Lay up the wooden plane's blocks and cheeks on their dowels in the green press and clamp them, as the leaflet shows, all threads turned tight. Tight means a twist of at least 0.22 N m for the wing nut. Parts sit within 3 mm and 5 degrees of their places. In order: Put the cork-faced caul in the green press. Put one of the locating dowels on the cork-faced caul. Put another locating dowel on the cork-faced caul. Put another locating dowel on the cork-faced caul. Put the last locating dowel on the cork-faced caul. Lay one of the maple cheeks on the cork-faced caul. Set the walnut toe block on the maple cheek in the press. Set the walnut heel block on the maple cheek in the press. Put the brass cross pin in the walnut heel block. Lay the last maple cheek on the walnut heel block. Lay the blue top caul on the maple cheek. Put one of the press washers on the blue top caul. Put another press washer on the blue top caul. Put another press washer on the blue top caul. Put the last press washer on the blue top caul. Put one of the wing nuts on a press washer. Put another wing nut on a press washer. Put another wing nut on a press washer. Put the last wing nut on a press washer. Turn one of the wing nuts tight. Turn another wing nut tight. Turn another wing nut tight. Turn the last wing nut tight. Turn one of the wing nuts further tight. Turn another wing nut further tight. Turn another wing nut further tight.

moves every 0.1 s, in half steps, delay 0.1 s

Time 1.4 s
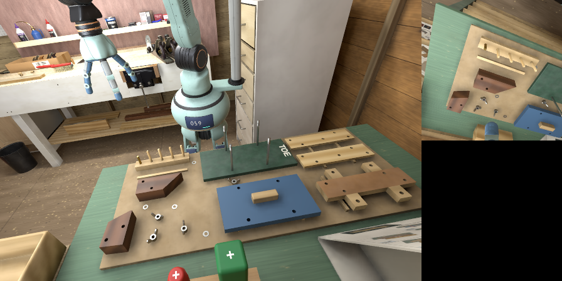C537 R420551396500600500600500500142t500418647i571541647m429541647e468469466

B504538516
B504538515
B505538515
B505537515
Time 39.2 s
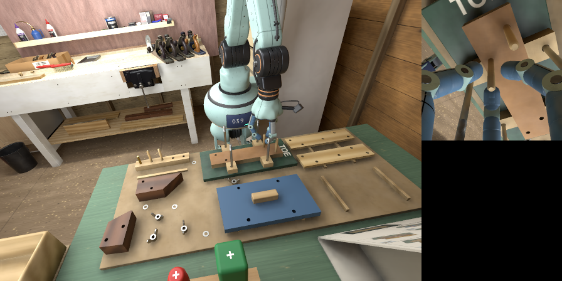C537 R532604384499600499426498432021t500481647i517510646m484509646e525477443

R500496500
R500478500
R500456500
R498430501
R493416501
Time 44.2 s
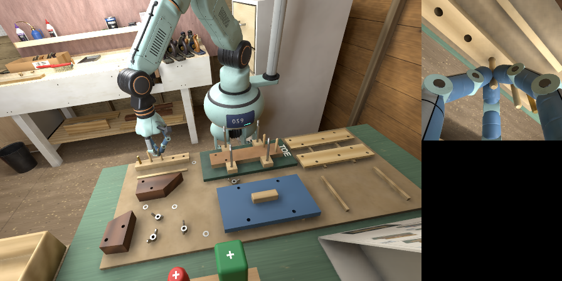C537 R438607383500600500408500462003t500492646i509505646m492504646e484490433

R500484500
R502464499
R504454499
R512454499
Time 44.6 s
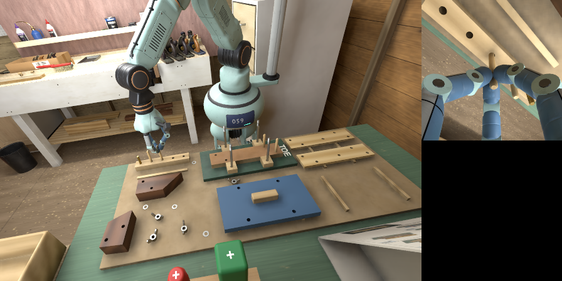C537 R438601383500600500408500462003t500492646i509505646m492504646e486488435

R544466491
R581484483
R601492480
R604492480
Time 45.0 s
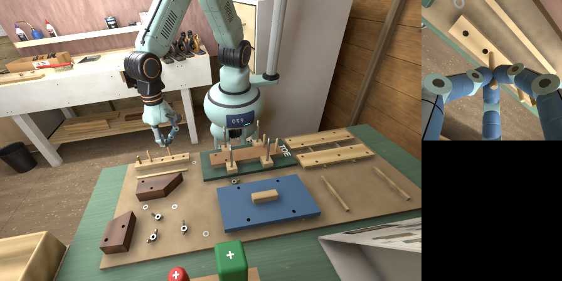C537 R453596380500600500408500462003t500492646i509505646m492504646e495483437

R605494482
R605494479
R607492478
R604494480
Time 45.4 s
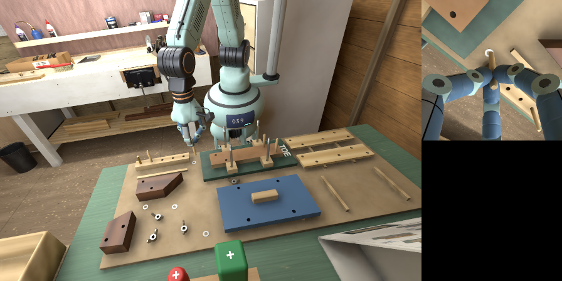C537 R476595376499600500408499462003t500492646i509505646m492504646e505480439

R598496482
R586500484
R561512488
R537522492
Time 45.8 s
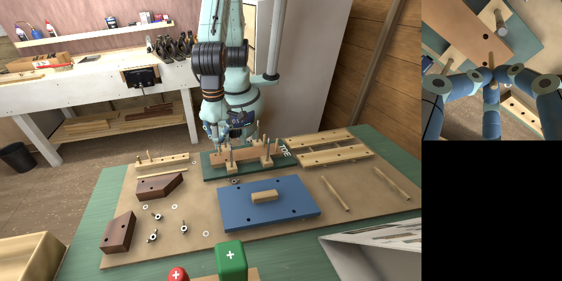C537 R495595373499600500408499462003t500492646i509505646m492504646e512479439

R518518496
hold
hold
hold
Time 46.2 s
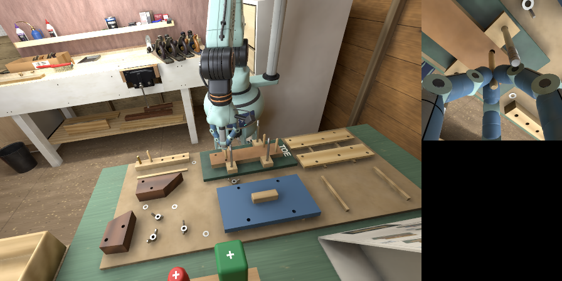C537 R497597372500600500408500462003t500492646i509505646m492504646e512480438

R500504500497500502500
R501508502496500505500
R501508502496500505500
R500508500497500502500
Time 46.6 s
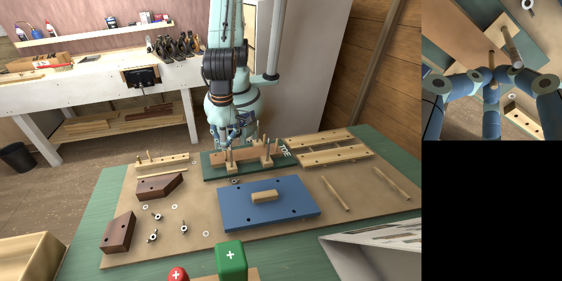C537 R497599372497600498408497462003t500492646i509505646m492504646e513479438

R498510501
R498510501
hold
hold
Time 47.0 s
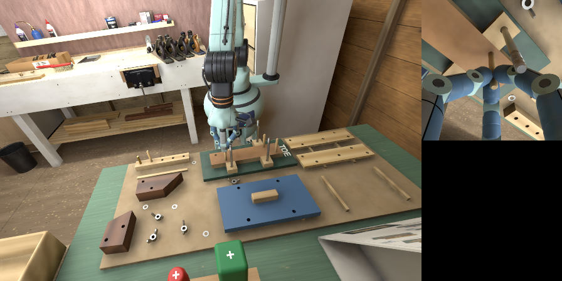C537 R497601373497600497408496462003t500492646i509505646m492504646e513480437

hold
R500506500
R500514500
R500516500
R500514500
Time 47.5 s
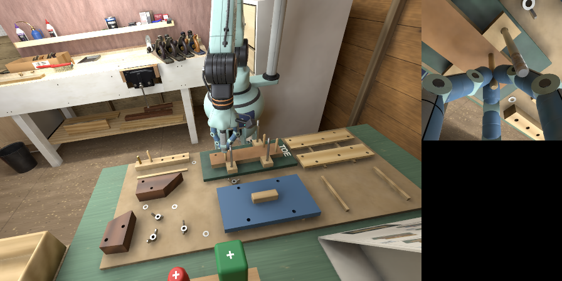C537 R497602373497600497408496462003t500492646i509505646m492504646e513481436

R500508500
hold
hold
Rt500503498i495497497m505497497
Rt500501500i499500500m501500500
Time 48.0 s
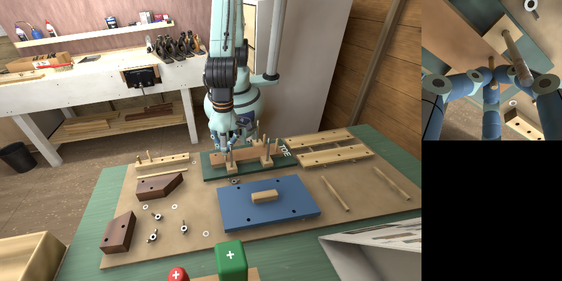C537 R497604373497600497408496462004t500491646i510505646m491505646e513481435

Rt500498500i502501500m498501500
Rt500496500i503502500m496502500
Rt500491500i507504500m493504500
Rt500491500
Ri504502500
